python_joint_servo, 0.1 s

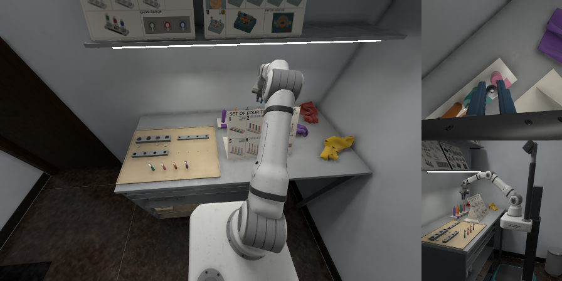R joints 17 50 63 -7 52 -158, 770 -233 207, 23 -16 -96, -58 -82 0, 17. Torso joints 583. Base. Camera 0 144 759, 63 -4 -77, -7 -100 0
arm.servo_j([0.289, 0.873, 1.097, -0.117, 0.899, -2.754])
arm.gripper.move(0.017)
torso.move(0.583)
base.move(0.000, 0.000, 0.000)

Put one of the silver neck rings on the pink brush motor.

arm.servo_j([0.300, 0.901, 1.093, -0.130, 0.874, -2.749])
arm.gripper.move(0.000)
